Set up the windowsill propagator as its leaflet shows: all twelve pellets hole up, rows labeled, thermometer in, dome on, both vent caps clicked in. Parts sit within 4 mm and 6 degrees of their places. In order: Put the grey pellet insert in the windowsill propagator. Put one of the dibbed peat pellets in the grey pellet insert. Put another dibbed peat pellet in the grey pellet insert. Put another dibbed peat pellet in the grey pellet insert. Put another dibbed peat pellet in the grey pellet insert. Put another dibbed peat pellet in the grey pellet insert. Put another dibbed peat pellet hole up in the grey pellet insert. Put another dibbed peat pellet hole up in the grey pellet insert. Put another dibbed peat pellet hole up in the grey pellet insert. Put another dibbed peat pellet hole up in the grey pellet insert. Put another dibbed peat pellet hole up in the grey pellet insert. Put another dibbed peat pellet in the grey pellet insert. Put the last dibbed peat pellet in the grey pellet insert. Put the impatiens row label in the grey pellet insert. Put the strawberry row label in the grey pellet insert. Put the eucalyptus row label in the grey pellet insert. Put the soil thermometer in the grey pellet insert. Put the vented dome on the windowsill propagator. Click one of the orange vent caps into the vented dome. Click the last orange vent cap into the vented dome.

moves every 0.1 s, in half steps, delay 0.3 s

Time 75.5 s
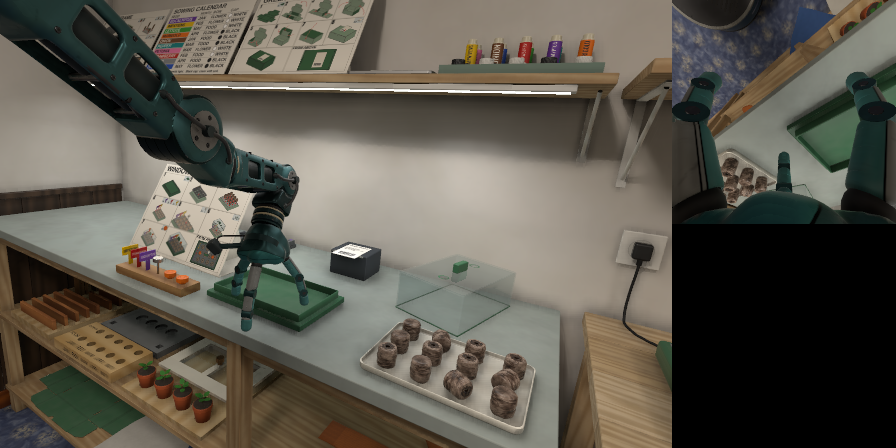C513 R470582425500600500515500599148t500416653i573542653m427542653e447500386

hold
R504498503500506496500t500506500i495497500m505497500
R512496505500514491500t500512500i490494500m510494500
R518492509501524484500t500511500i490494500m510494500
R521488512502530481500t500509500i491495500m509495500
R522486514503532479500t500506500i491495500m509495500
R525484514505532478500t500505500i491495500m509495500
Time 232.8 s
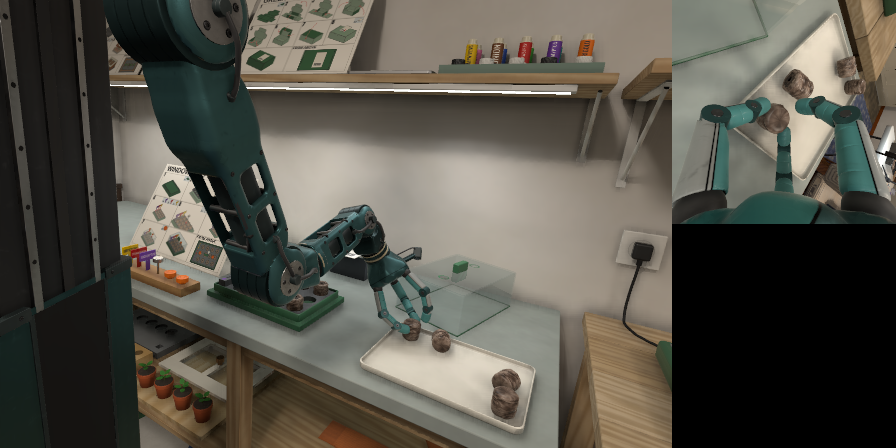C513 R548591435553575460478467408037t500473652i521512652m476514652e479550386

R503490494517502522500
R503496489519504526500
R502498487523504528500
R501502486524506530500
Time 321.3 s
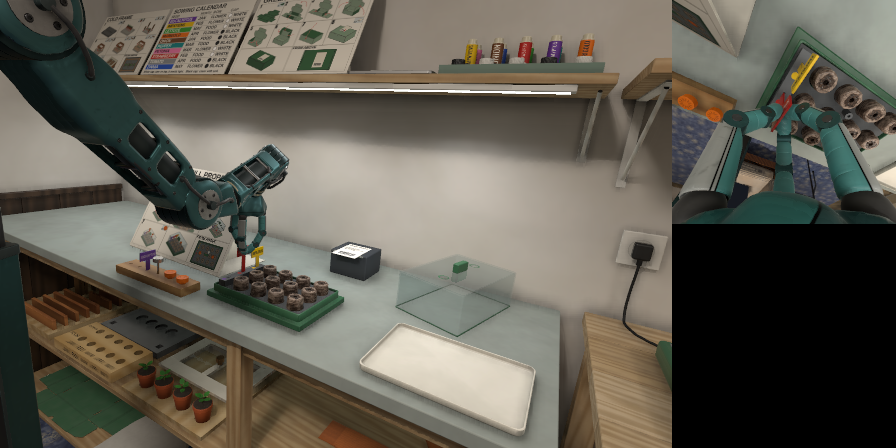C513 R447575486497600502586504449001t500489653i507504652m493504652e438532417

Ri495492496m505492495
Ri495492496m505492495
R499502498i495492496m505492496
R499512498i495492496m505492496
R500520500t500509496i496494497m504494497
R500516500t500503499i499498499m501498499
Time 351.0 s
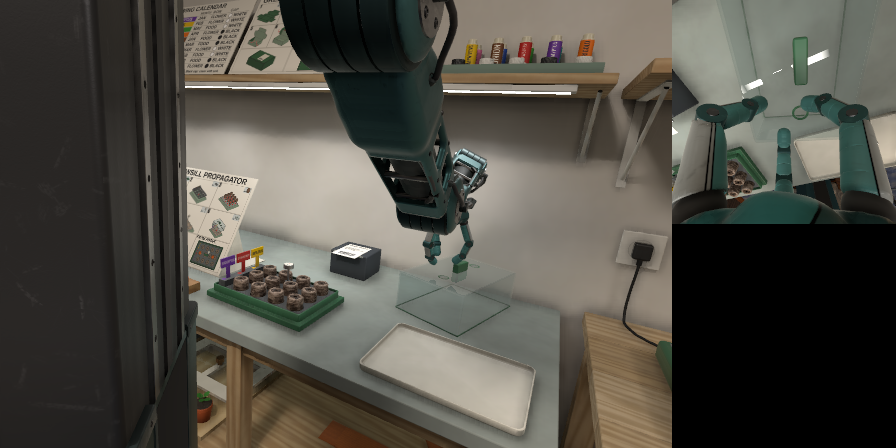C513 R571567475506599510510509401046t500469652i527516652m473516652e537521394

R534496520506534499500
R524498515503526497500
R517498510503518497500
R510498506
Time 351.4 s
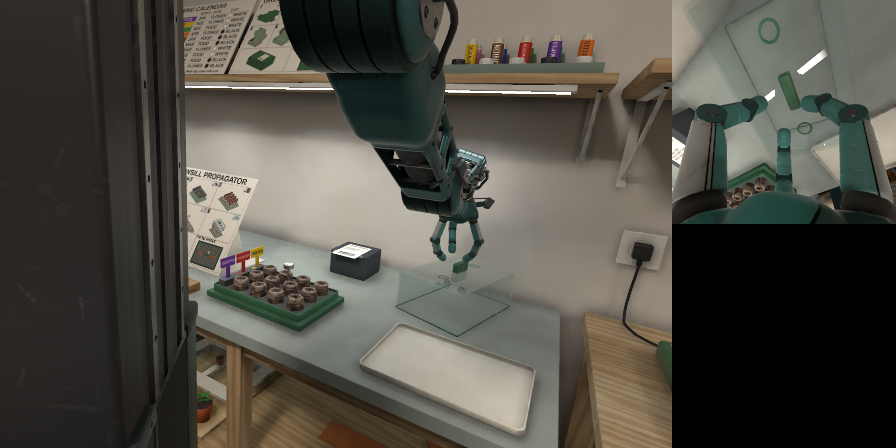C513 R579566480509599510482512402046t500469652i527516652m473516652e539514398

hold
R502500500500502500500
hold
R498500500500500500500
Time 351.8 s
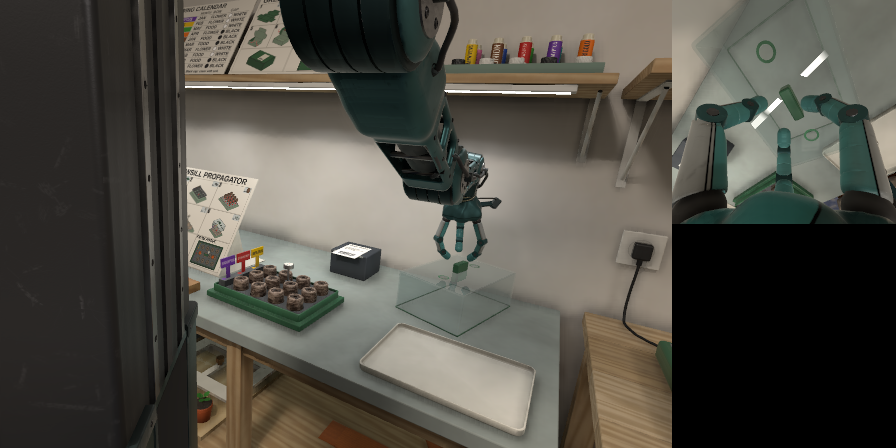C513 R582565482512599511472514405046t500469652i527516652m473516652e539510400

hold
R500500498
hold
hold
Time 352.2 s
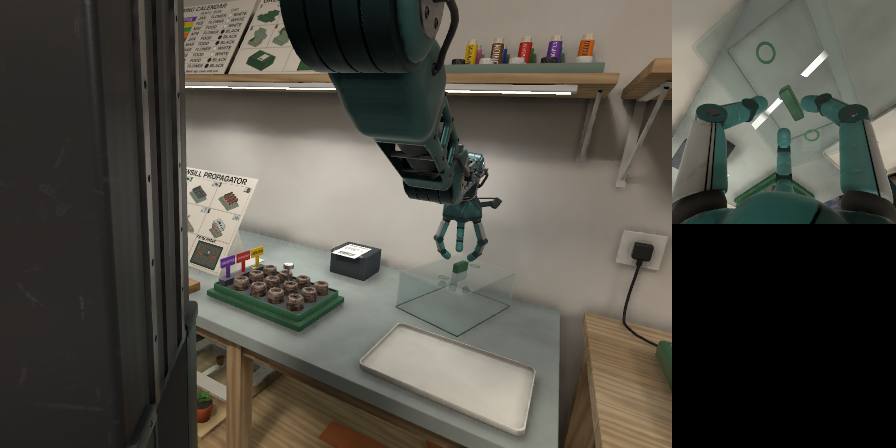C513 R582565482512599511471514405046t500469652i527516652m473516652e539510400

hold
hold
hold
R502500500
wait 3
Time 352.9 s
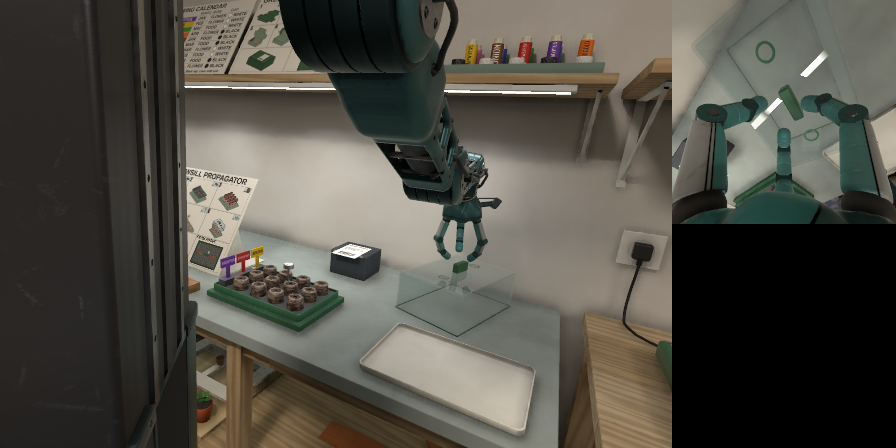C513 R582566482512599511471514405046t500469652i527516652m473516652e539510400

R503518495
R506534492
R504540493
R502530500
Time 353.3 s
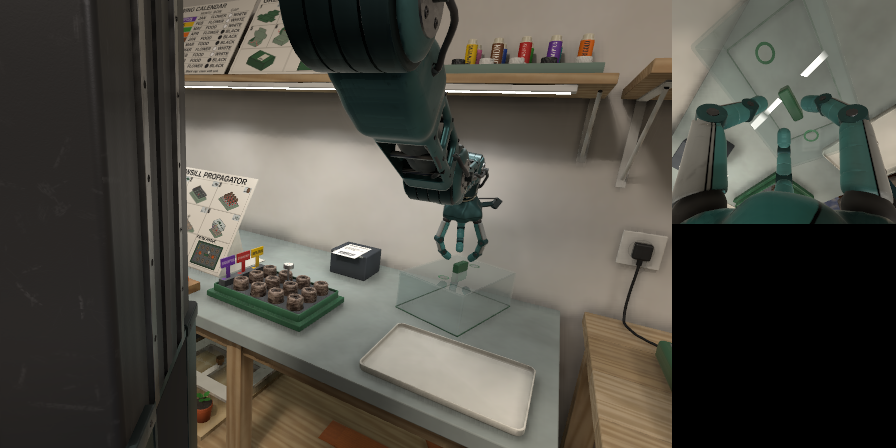C513 R583566482512599511471514405046t500469652i527516652m473516652e540510400

R500518500
hold
hold
R500502500t500502500i498499500m501499501
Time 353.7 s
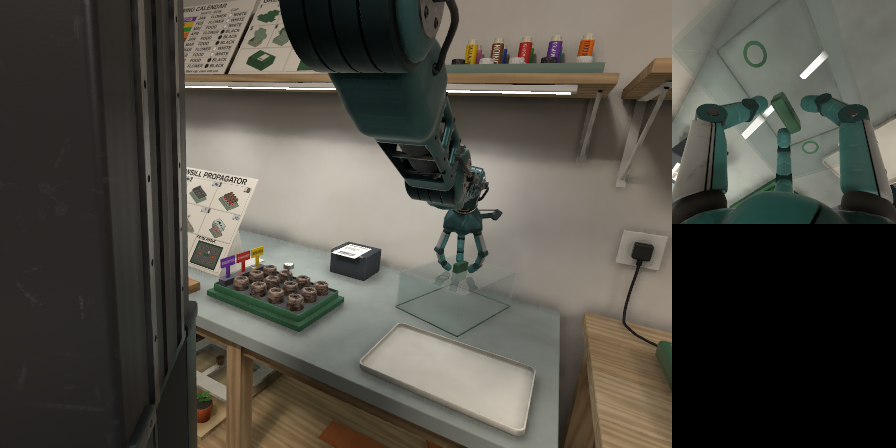C513 R583573481512599511471514405046t500469652i527516652m473515652e540510400

Rt500507500i493496500m506497500
Rt500511500i490494500m509495500
Rt500511500i490494500m510494500
Rt500502500i498499500m502499500
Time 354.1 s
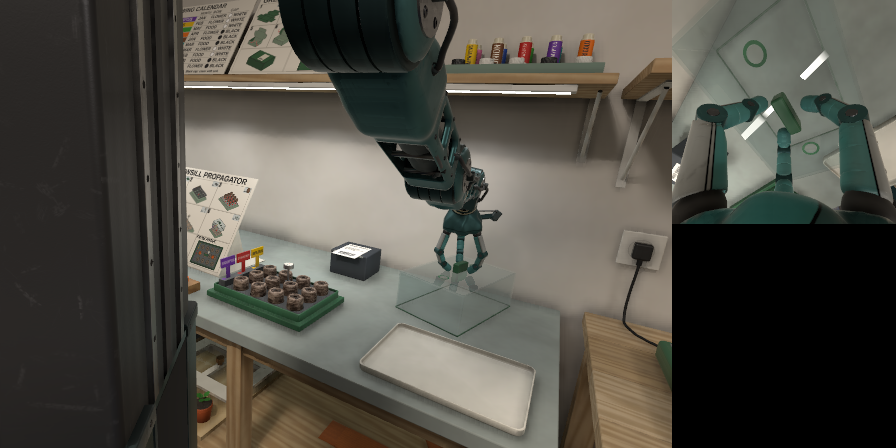C513 R583573481512599511471514405044t500470652i526515652m474515652e540510400

Rt500502499i496498498m503498499
Rt500503498i494497496m505497497
Rt500507498i491495497m508495497
Rm507496497
Ri492496497
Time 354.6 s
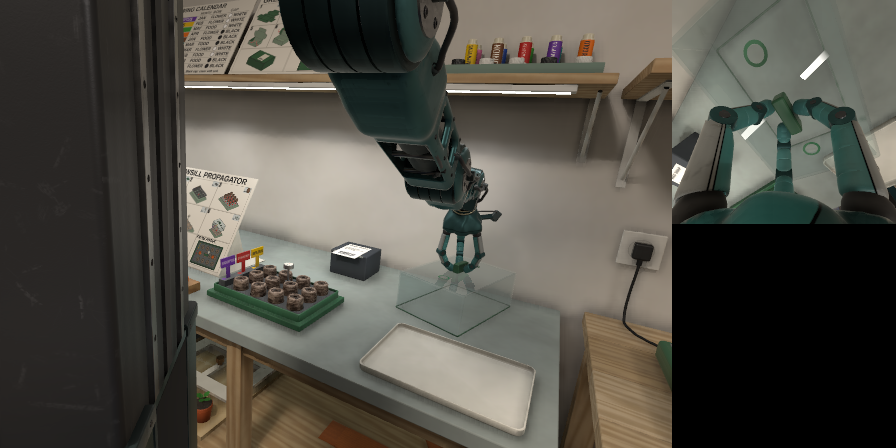C513 R583573481512599511471514405025t500479652i518510652m482510652e540510400

hold
R500494500i492495496
R494474500500498500500
R481452499500494500500m505498498
R453444495500482500500m505498498
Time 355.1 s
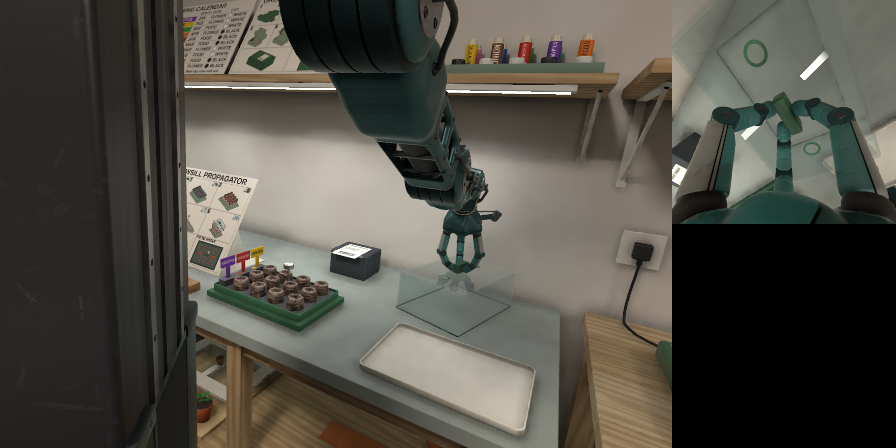C513 R583573481512599511471514405021t500482652i517510652m484509651e540510400

R428448493500468500500
R413454491498462500500t500505498i491495496m507496497
R412454493498462500500t500506497i490494495m508495496
R414456493498462500500i489494495
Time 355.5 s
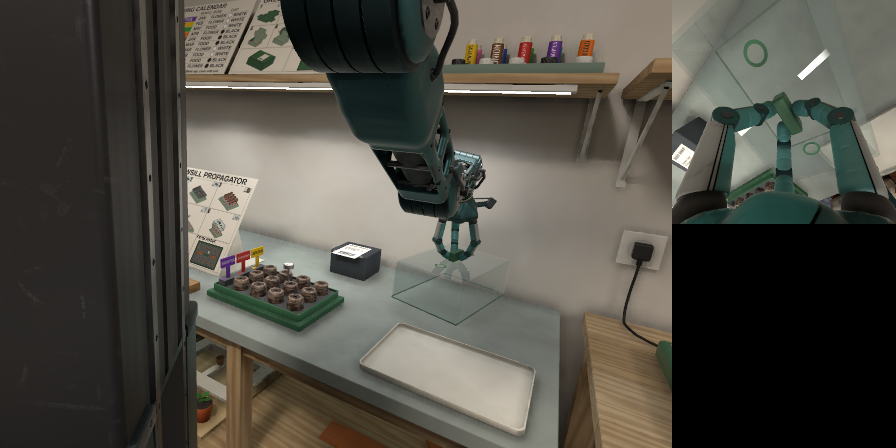C513 R577565480511599512479514403020t500482652i517510652m484509651e538515398

R414456493500460502500
R414456493500460502500
R416456492499460502500
R416464492498462500500
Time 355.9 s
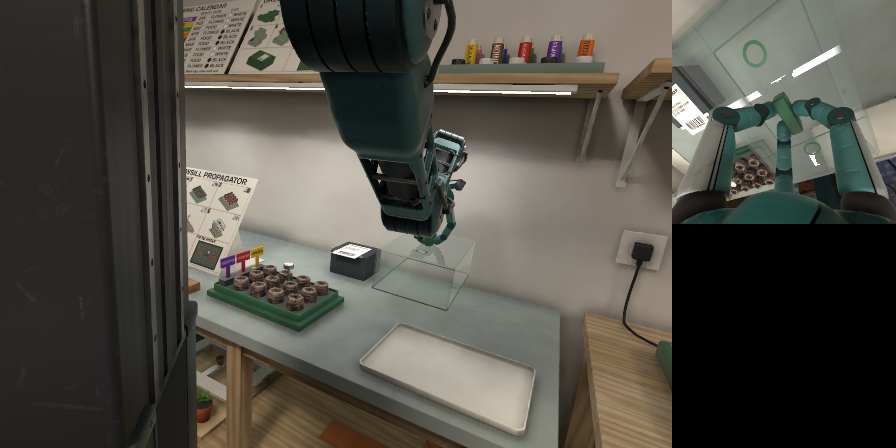C513 R559555479508599514506514401019t500483651i517510652m486508651e531522396

R416474494498462500500
R416486494499460502500
R419490496500460502500
R420494493500462502500
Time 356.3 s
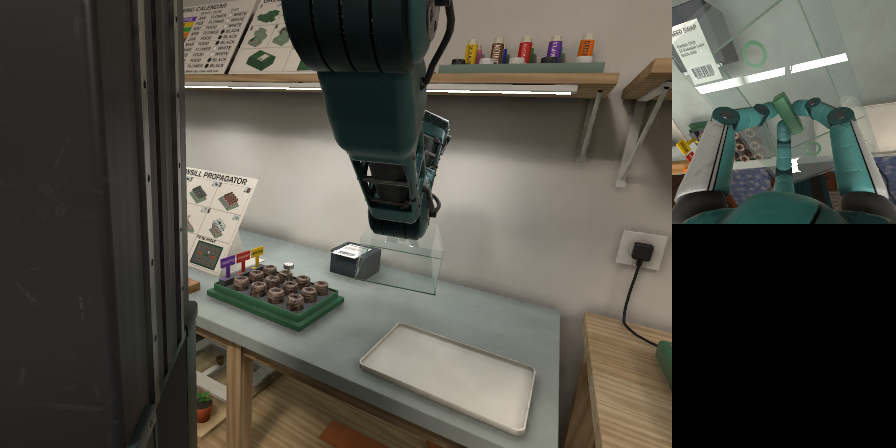C513 R541548477504599516533514407019t500484651i517510652m486508650e527524396

R420492493500462500500
R420494493498462500500
R420492493500462500500
R422494493500462502500
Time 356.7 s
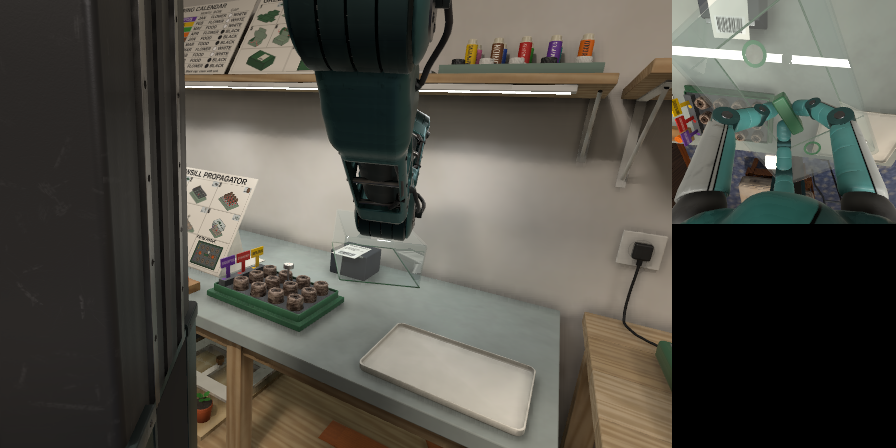C513 R527546476499599516555514418019t500484651i517510652m486508650e521525397

R420494493500462502500
R422494495498462500500
R422494495498462500500
R422496493500462500500
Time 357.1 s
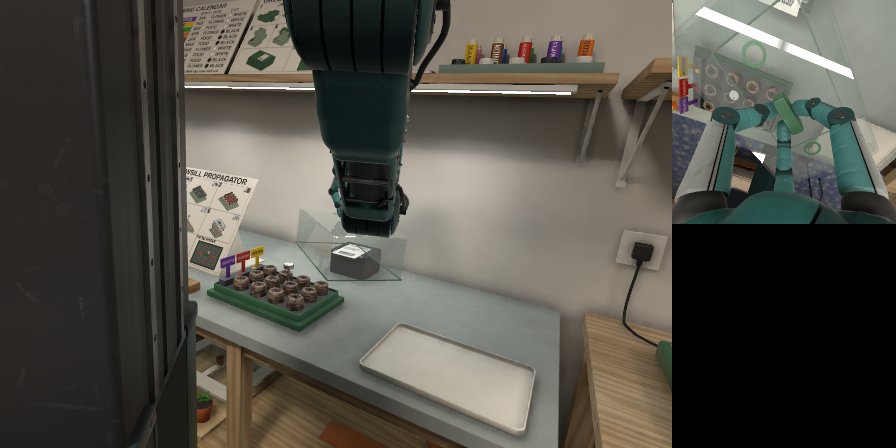C513 R508545474495599515578514438019t500484651i517510652m486508650e516525399

R420496493500460502500
R422494493500462502500
R422496493500462500500
R424496494500462500500
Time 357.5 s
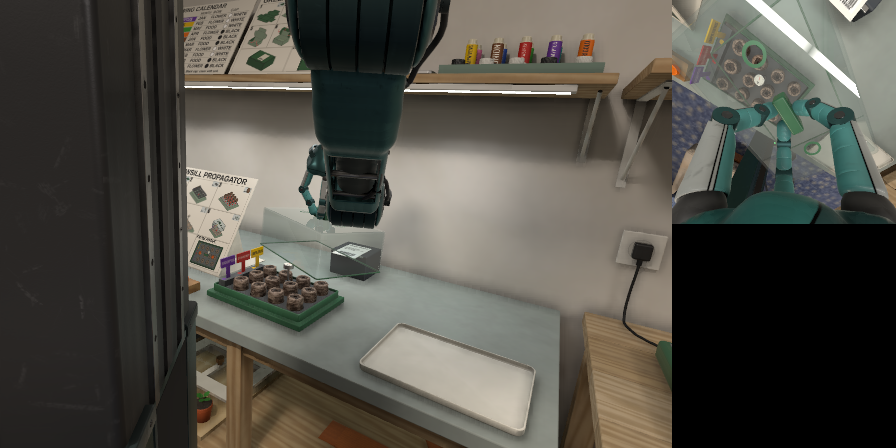C513 R493544473492599513590513459019t500484651i517510652m486508650e509523402

R429498495500464500500
R445508495500474502500
R464518495499484502500
R485516498498492500500
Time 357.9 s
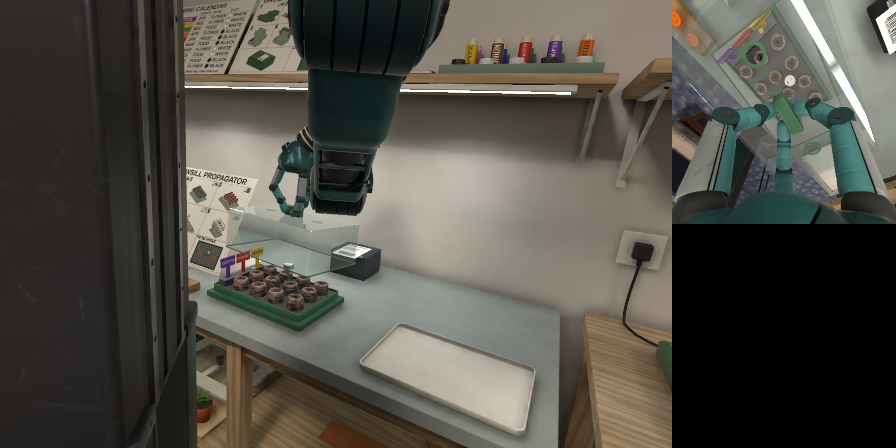C513 R475544472488599510598513488018t500484651i517510652m486508650e502519405

R496506499
hold
hold
hold
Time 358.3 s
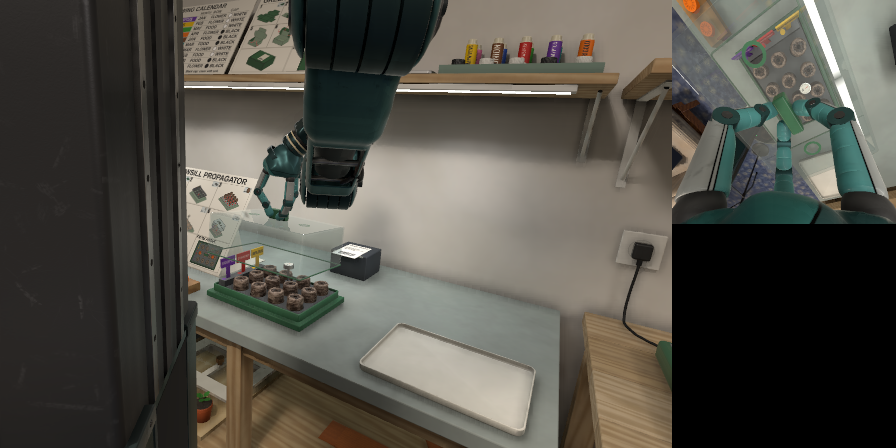C513 R468546471486599508599514499018t500484651i517510652m486508650e498517406

hold
hold
R504498501507502496500
R507506502513504493500
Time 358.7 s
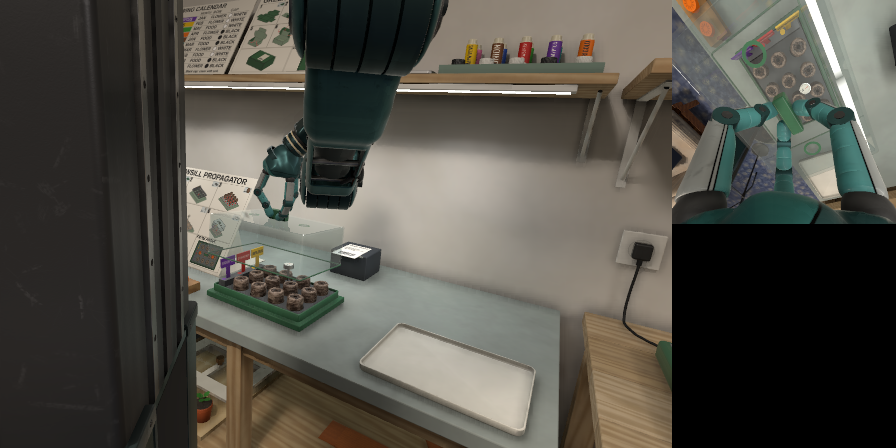C513 R468547471487599508599514499018t500484651i517510652m486508650e498517406

R504532501511504493500
R502560500
R502570500
R500562500
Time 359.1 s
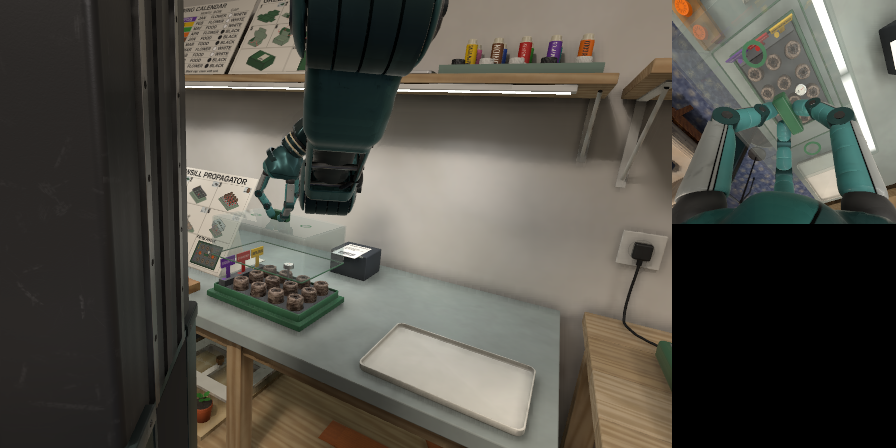C513 R469548472490599513599511498018t500484651i517510652m486508650e498519404

R500546500
R500532498
R500522500
R500516500
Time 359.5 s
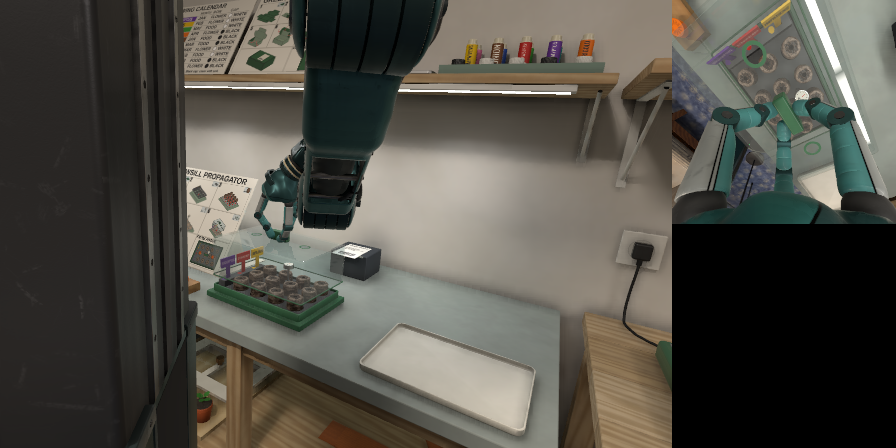C513 R469560472491599514599510497018t500484651i517510652m486508650e498524401

R502510500
Ri488493494
hold
hold
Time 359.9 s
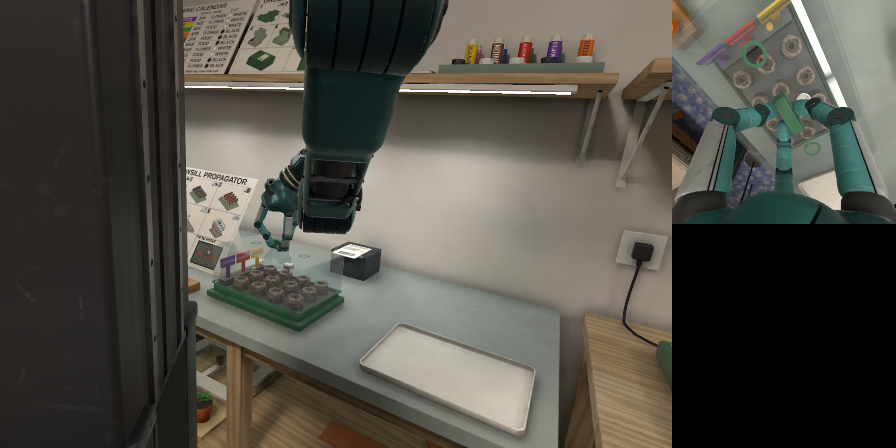C513 R469566472491599514599510497018t500484650i518510653m486508650e498526399

hold
hold
hold
R500496500
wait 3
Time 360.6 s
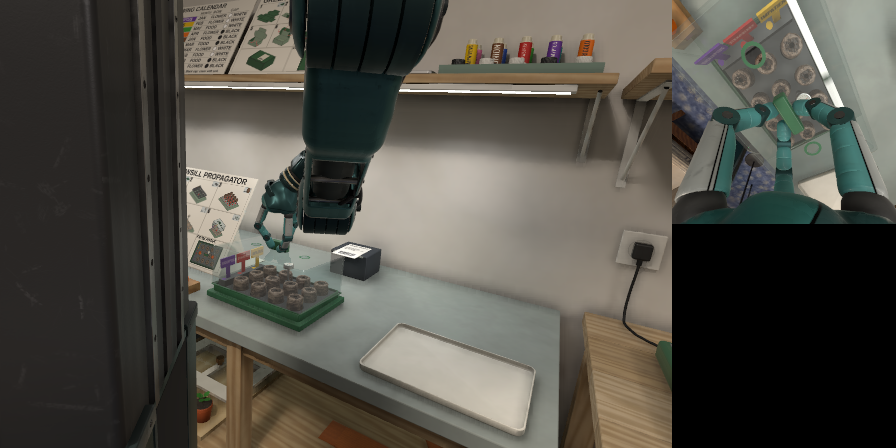C513 R469566472491599514599510497018t500484650i518510653m486508650e498526399

R500486500
R500474500
R500468500
R500472498
R500480498
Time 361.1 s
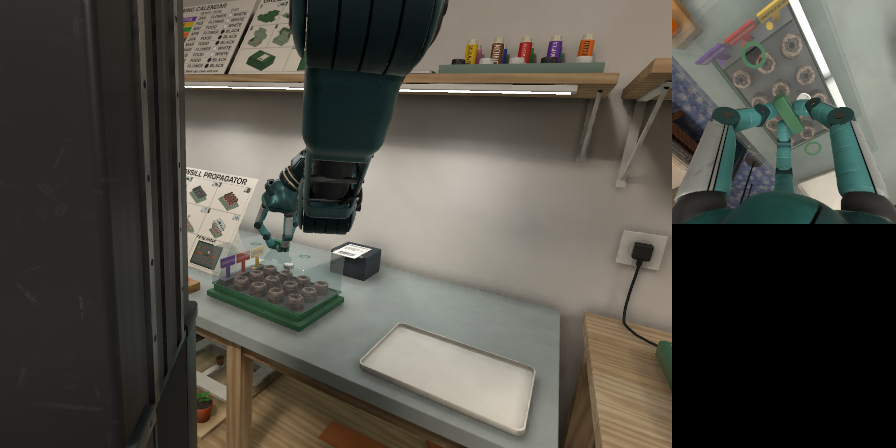C513 R469565472491599514599510497018t500484650i518510653m487508650e498525399

hold
R500498500
hold
hold
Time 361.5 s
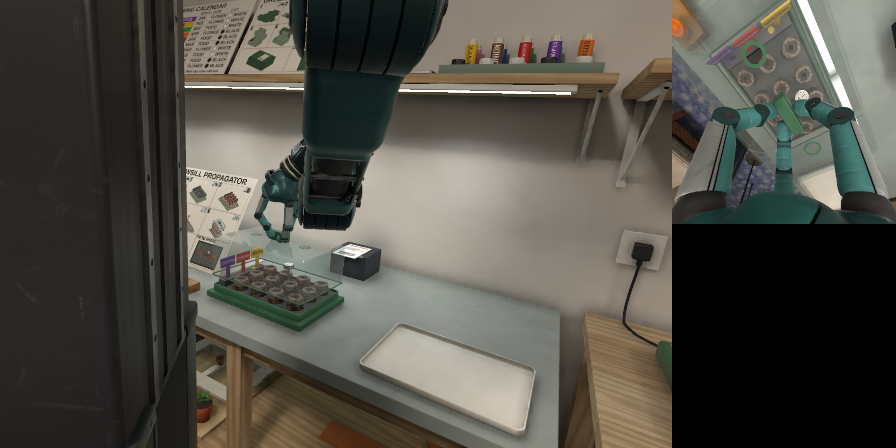C513 R469560472491599514599510497018t500484650i518510653m487508650e498524400

hold
hold
R503508495503500497500
R505518495507500496500
R503524495
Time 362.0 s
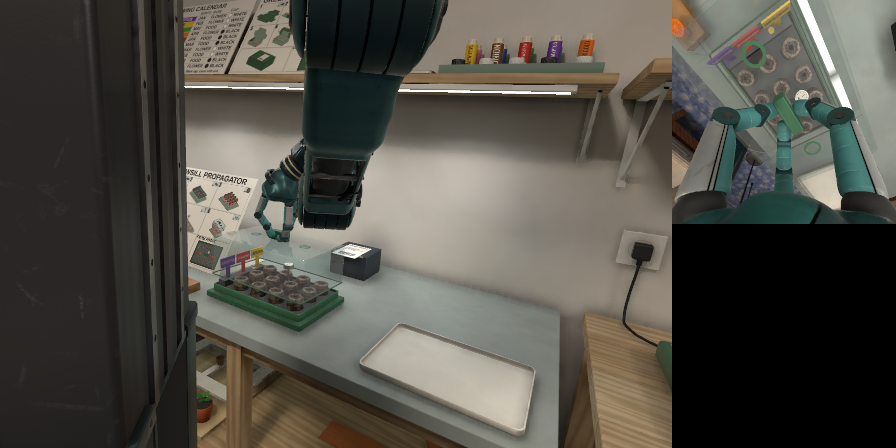C513 R469560472491599514599510497018t500484650i518510653m487508650e498524401

R501522498
R500520498
R500516500
R500510500
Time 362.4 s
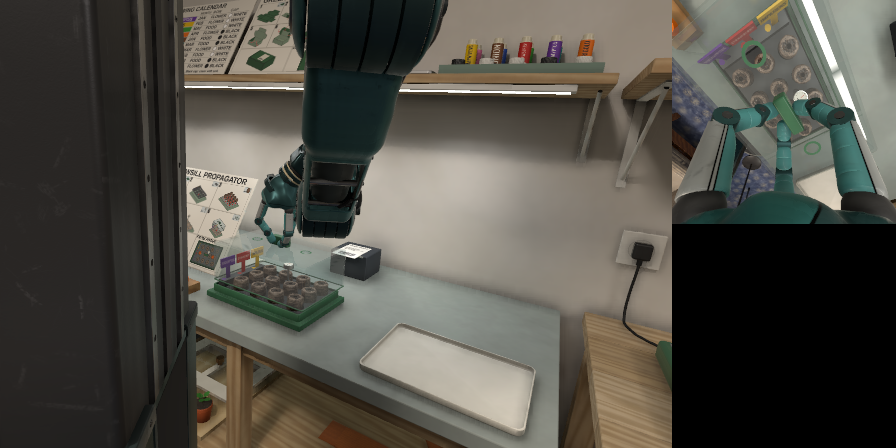C513 R470563472492598517600508498018t500484650i518510653m487508650e498527398

hold
R501500498
hold
hold
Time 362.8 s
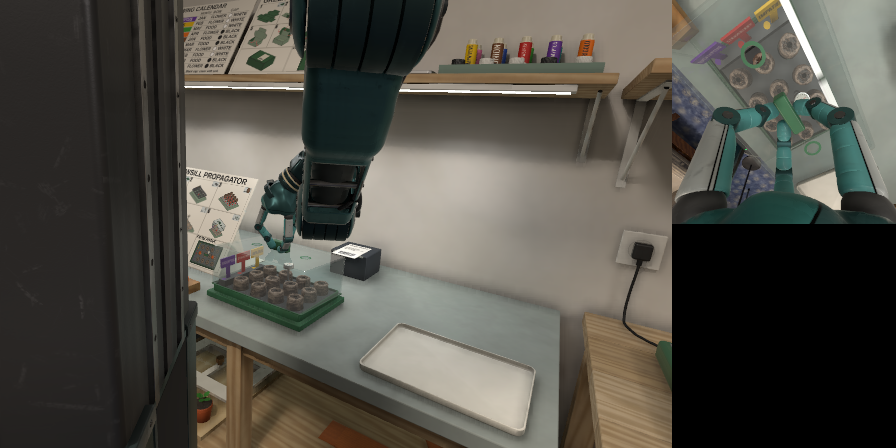C513 R470566472492598517600508498018t500485650i518510653m487508650e498528398

R500506500
R500512500
R500514500501498498500
R500510500i488493494
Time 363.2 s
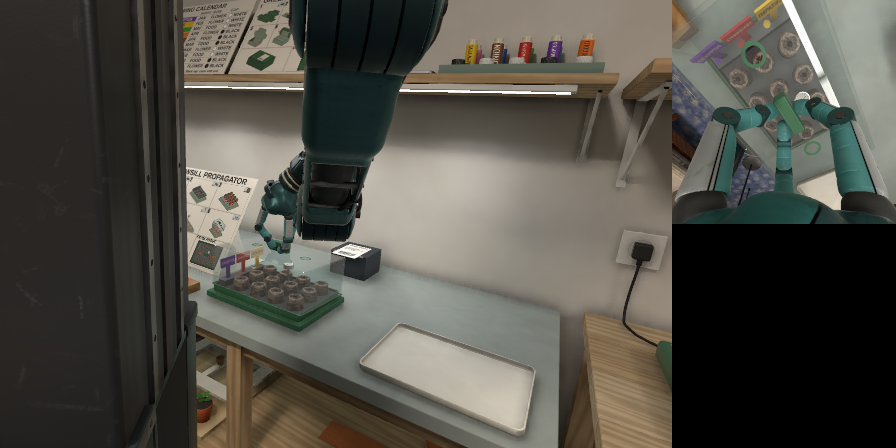C513 R470566471492598517600508498018t500485650i518510653m487508650e498528397

R500510502500500500500t500499500i492496496m502499499
Rt500492501i500500498m494503501
Rt500487503i506503500m489506503
R503506503t500487503i507504500m489507503
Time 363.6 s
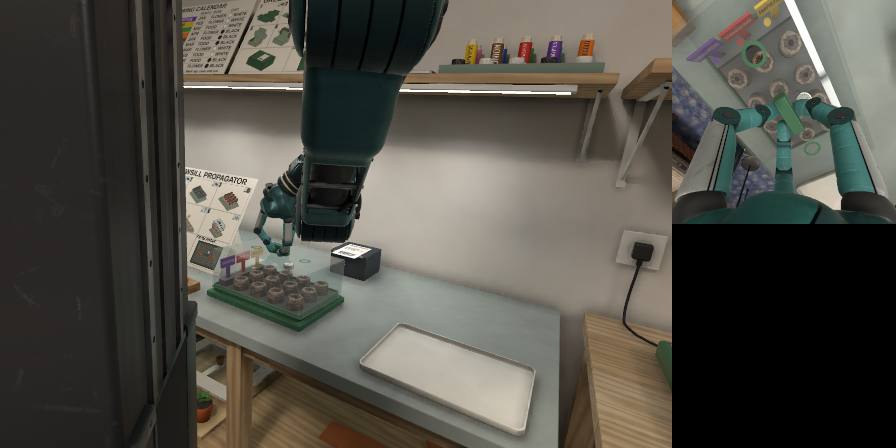C513 R470568471493598518600508498017t500485650i518510653m487508650e497528397

Rm488507504
Rt500497500m489507503
Rm490506503
R508504500t500501500m491505503
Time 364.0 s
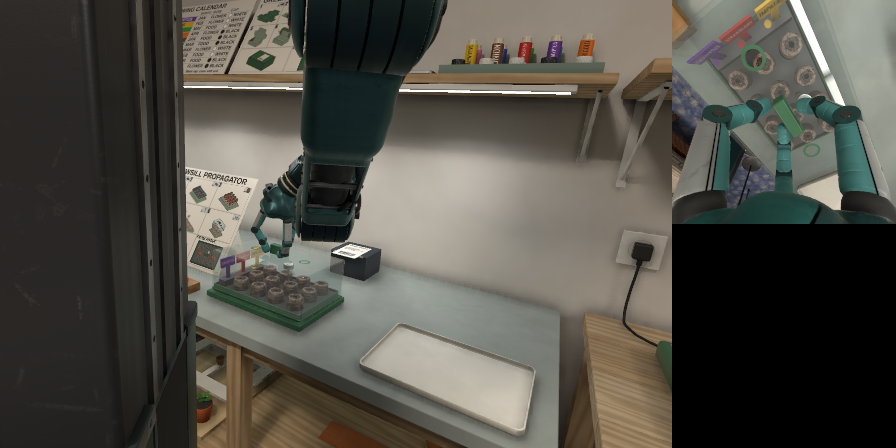C513 R469569471492598517600508498034t500472653i523513652m481511650e498528397

Rm491505503
hold
hold
R504478499m492505503
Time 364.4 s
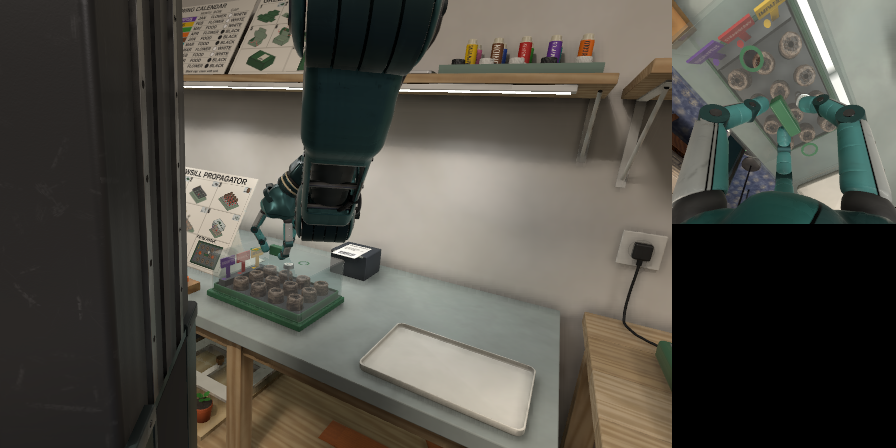C513 R470568471492598517600508498040t500471652i525514652m477513651e498528397

R495452495i499499500m496502502
R459450485495506497500t500505498i496498499m506497498
R420468470489510497500t500508497i491495497m514492495
R395486460486512495500t500510496i489493495m516491493
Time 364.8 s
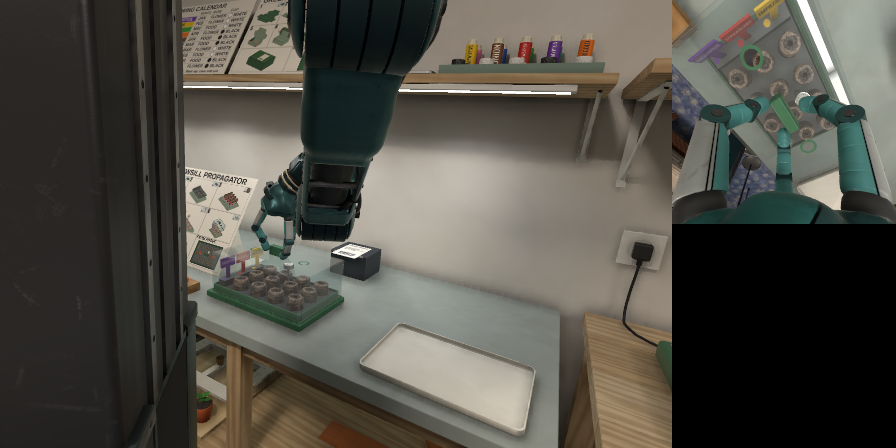C513 R470566471493598517600508498045t500471653i525514652m471517654e498528397

R389494460484514496500t500497501i502501501m500500501
R391500459484514494500
R400502463486514495500
R425512471489510497500
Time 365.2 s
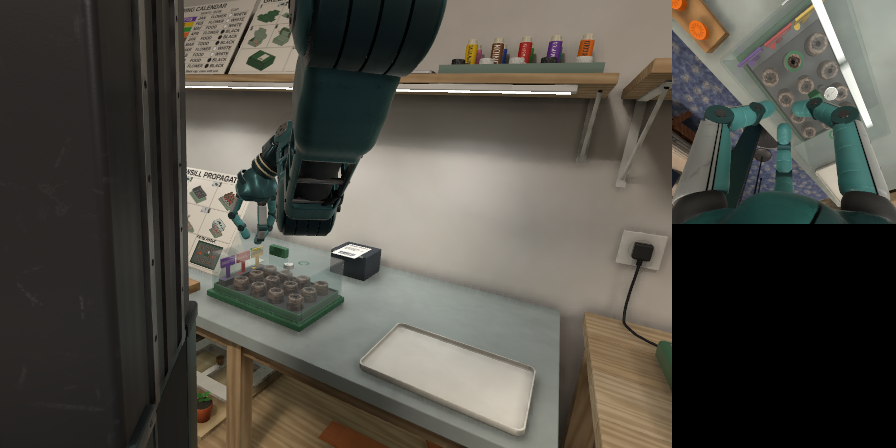C513 R454560465496599510599505490022t500480650i516509649m484509649e490526397

R452520481494506500500
R479516491
R493506496
R500500500500500500500
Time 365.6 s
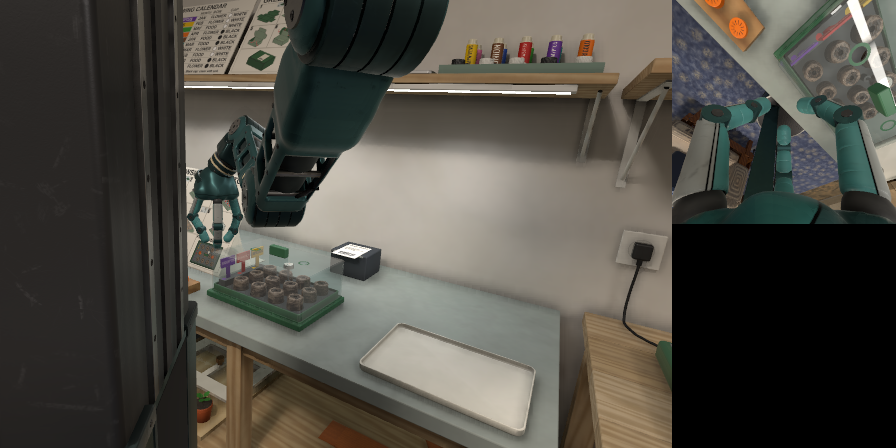C513 R436561458500600501598500482037t500473652i523513652m477513653e478524396

hold
hold
B500500498
B500500488
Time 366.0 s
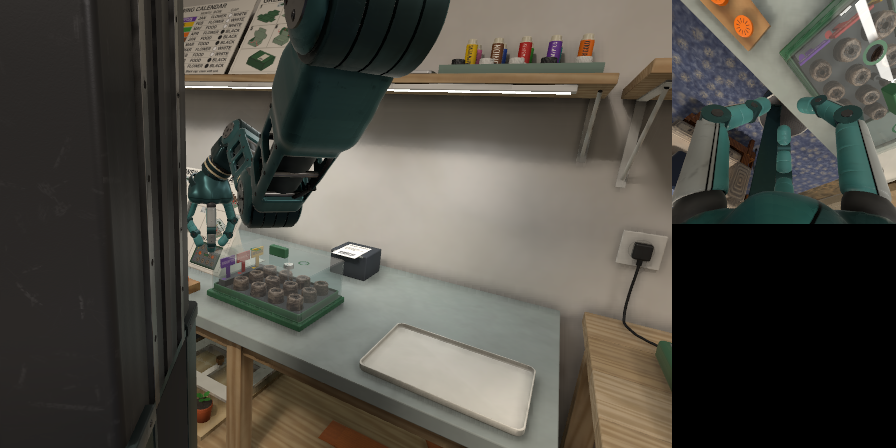C513 R434563457500600500598500481037t500473652i523513652m477513653e476524395

B500500472
R504500499 B501500457
B501500454
B500500464
